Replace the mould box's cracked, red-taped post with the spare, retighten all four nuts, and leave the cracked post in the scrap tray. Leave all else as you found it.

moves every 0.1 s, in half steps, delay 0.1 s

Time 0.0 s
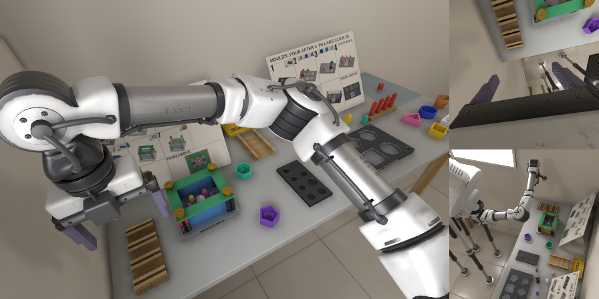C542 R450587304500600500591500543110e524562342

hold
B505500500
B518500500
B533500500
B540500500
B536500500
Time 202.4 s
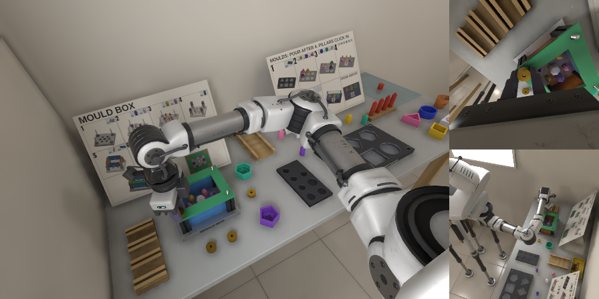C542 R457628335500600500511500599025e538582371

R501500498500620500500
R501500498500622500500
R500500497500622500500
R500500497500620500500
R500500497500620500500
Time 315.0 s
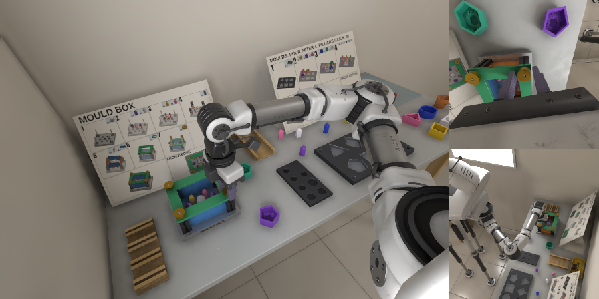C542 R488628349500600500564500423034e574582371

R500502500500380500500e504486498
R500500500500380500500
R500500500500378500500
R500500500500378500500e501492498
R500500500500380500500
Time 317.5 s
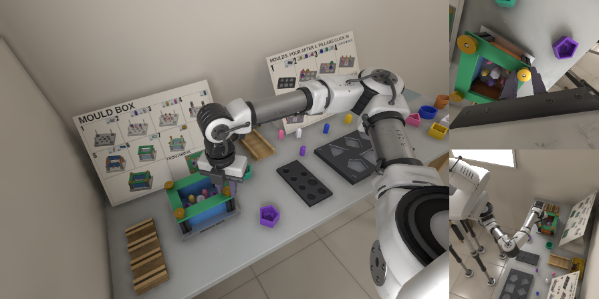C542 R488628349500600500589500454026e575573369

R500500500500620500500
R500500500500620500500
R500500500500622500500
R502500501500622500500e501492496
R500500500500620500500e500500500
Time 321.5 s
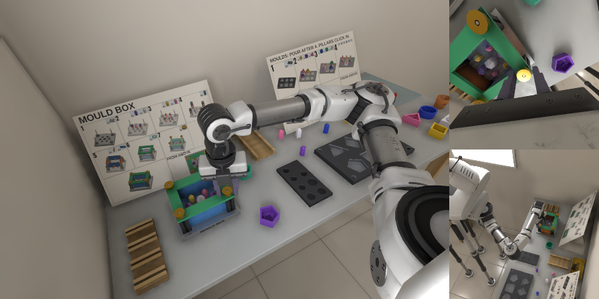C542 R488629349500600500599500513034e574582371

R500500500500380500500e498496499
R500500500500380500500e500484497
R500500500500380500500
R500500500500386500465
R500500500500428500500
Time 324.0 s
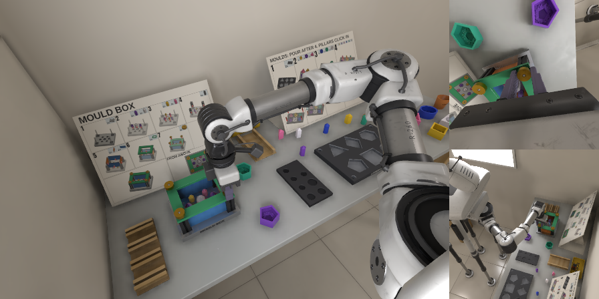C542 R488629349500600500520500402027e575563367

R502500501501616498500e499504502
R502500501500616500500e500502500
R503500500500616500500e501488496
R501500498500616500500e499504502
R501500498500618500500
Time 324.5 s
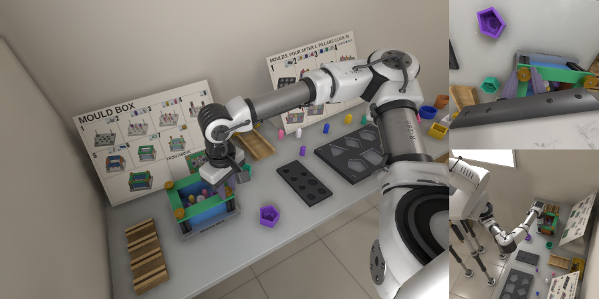C542 R488629349500600500423500436027e576563366

R501498498500618500500e499506502
R500498500500618500500e499506502
R500500503500618500500e500492497
R502500501500610500500e499504502
R502500501500570500500
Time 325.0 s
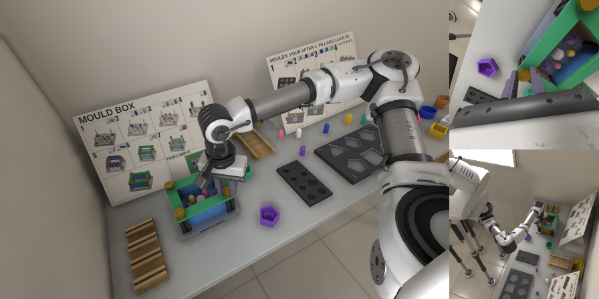C542 R488629349500600500407500537025e575563366

R502500501500528500500
hold
hold
R500500500500502500519
hold
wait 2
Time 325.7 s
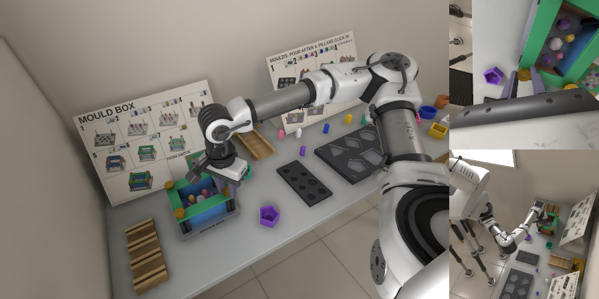C542 R488629349500600500416500555026e576564367

hold
hold
R500498500
R500488500
R500472500
R502448497e503484492
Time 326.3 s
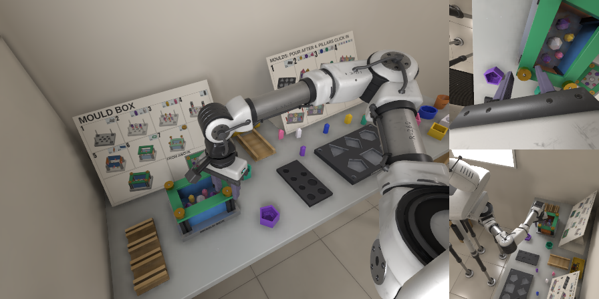C542 R488628349500600500417500555045e576563367

R505426491500500500535
R515416471
R524414450e510476487
R530426440e502498497
R529442444e505496497
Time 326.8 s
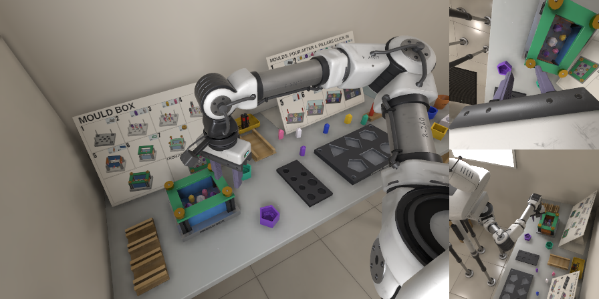C542 R490608343499600500417499555045e578557363

R521462458e503488492
R514476473
R506490487498500499500
hold
hold
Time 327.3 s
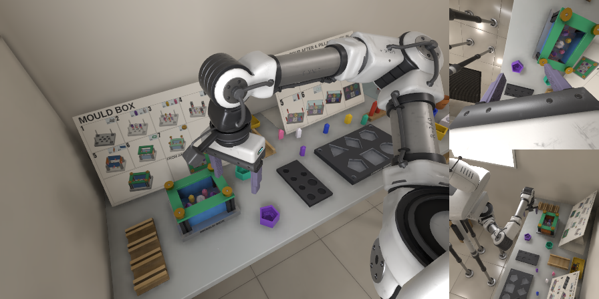C542 R495599334499600500417499556080e579555362

R500500500
hold
hold
hold
hold
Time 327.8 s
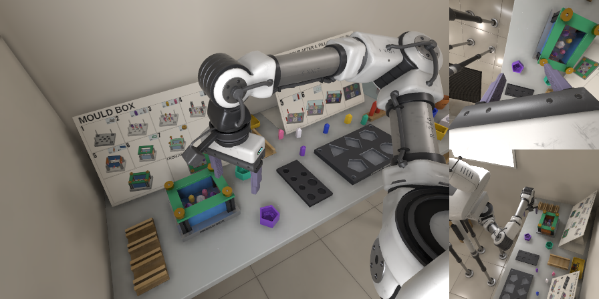C542 R495599333500600500417500556080e579555362

hold
hold
hold
hold
hold
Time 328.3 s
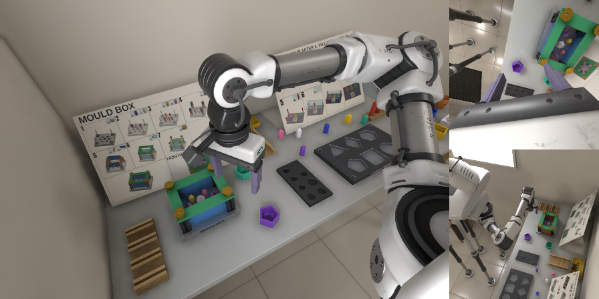C542 R495599333500600500417500556080e579555362

done
